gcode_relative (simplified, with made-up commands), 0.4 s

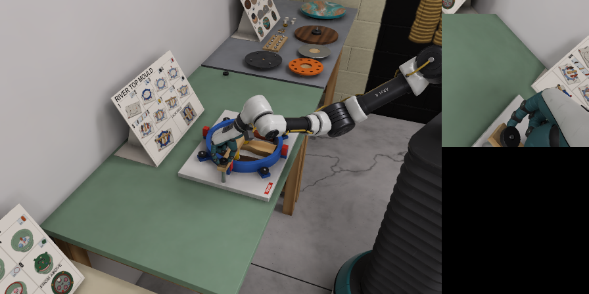R 540 -559 117, 0 0 -100, 65 -76 0, 11, tips 8 29 124, 22 64 126, 6 44 70, -10 42 62, -22 41 56. Base. Camera 1229 200 970, -53 -59 -61, -74 67 -1

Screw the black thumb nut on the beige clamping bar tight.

G91 G1 X0.0 Y0.0 Z0.0 A0.0 B0.0 C0.0 S11.2
M100 (thumb) -1.1 -14.9 2.4
M100 (index) -4.0 15.2 2.9
